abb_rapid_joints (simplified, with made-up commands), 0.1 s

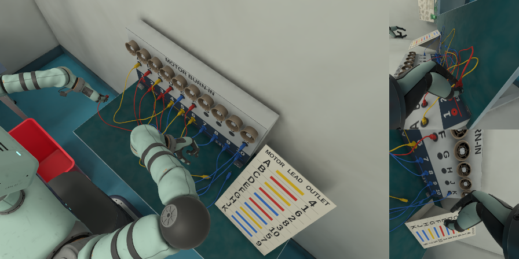R joints 137 59 -118 126 -138 102 -132, 464 -218 302, -2 -57 -82, 100 -3 0, 12, tips 13 22 104, 13 57 105, 6 36 62. L joints 16 77 -21 109 115 -45 -79, 472 324 103, 58 0 -82, 0 100 0, 3, tips 14 -28 104, 14 -49 105, 6 -38 52. Torso joints 228. Base. Camera 235 -391 1075, 36 27 -89, 66 -75 4
T_ROB_R: MoveAbsJ [136.8,59.4,-118.5,126.4,-138.4,101.6,-131.7], v10, fine, tool0;
T_ROB_R: g_MoveTo 12.1;
T_ROB_R: Set_thumb [12.5,21.8,104.0];
T_ROB_R: Set_index [13.1,56.6,105.4];
T_ROB_R: Set_middle [5.6,36.5,61.8];
T_ROB_L: MoveAbsJ [15.6,77.0,-20.8,108.9,115.0,-45.2,-79.1], v10, fine, tool0;
T_ROB_L: g_MoveTo 2.9;
T_ROB_L: Set_thumb [14.3,-27.9,104.2];
T_ROB_L: Set_index [13.7,-48.6,105.2];
T_ROB_L: Set_middle [5.5,-38.2,52.3];
Set_torso [227.8];
Set_base [0.0,0.0,0.0];

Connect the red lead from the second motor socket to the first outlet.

T_ROB_R: MoveAbsJ [136.8,59.3,-118.5,126.3,-138.3,101.7,-131.7], v10, fine, tool0;
T_ROB_R: g_MoveTo 12.5;
T_ROB_R: Set_thumb [12.3,21.7,104.0];
T_ROB_R: Set_index [12.9,57.1,105.4];
T_ROB_R: Set_middle [5.5,36.5,62.0];
T_ROB_L: MoveAbsJ [15.6,76.9,-20.7,108.8,115.1,-45.3,-79.2], v10, fine, tool0;
T_ROB_L: g_MoveTo 0.4;
T_ROB_L: Set_thumb [13.3,-37.9,101.2];
T_ROB_L: Set_index [15.2,-39.0,101.6];
T_ROB_L: Set_middle [5.5,-37.8,52.7];
Set_base [0.0,0.1,0.0];
